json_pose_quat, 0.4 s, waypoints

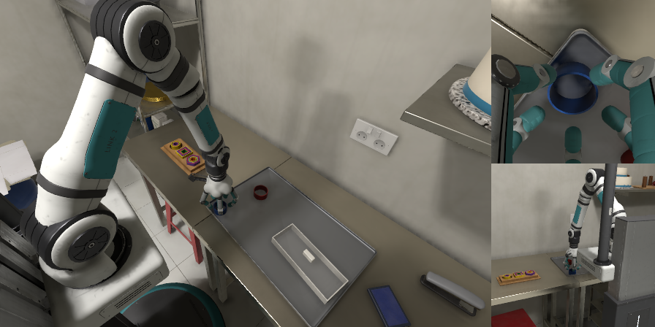R 444 96 854, 0 0 -100, 96 -27 0, 60, tips 0 -38 147, 36 -12 146, 22 30 146, -23 31 146, -35 -11 146. Base. Camera 140 -377 1595, 49 54 -69, 76 -65 3
{"arm": {"position": [0.444, 0.096, 0.854], "rotation": [0.000, 0.796, 0.606, 0.001], "gripper": 0.060, "thumb": [0.000, -0.038, 0.147], "index": [0.036, -0.012, 0.146], "middle": [0.022, 0.030, 0.146], "ring": [-0.023, 0.031, 0.146], "little": [-0.035, -0.011, 0.146]}, "base": [0.000, 0.000, 0.000]}

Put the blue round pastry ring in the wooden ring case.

{"arm": {"position": [0.444, 0.096, 0.836], "rotation": [-0.003, 0.796, 0.605, -0.001], "thumb": [0.000, -0.037, 0.147], "index": [0.036, -0.011, 0.146], "middle": [0.022, 0.031, 0.146], "ring": [-0.022, 0.031, 0.146], "little": [-0.036, -0.011, 0.146]}}
